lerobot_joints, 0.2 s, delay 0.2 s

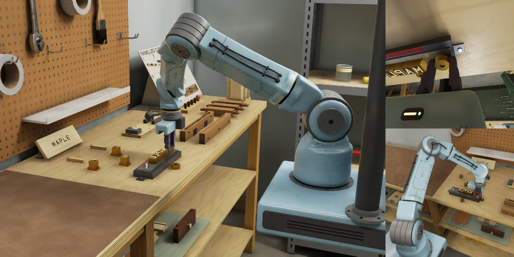R joints -16 59 -52 101 42 61 101, 559 -156 41, -1 0 -100, -2 -100 0, 26. Torso joints 538. Base. Camera -49 1279 551, 33 -90 -28, -94 -35 1
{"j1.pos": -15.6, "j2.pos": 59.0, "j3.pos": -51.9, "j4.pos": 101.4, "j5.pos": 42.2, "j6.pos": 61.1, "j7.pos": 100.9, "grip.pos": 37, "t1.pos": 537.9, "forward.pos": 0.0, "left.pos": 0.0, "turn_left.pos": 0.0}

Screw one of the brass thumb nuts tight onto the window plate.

{"j1.pos": -19.4, "j2.pos": 63.4, "j3.pos": -59.6, "j4.pos": 102.8, "j5.pos": 46.8, "j6.pos": 68.1, "j7.pos": 127.0, "grip.pos": 20, "t1.pos": 538.5, "forward.pos": 0.0, "left.pos": -0.1, "turn_left.pos": 0.0}
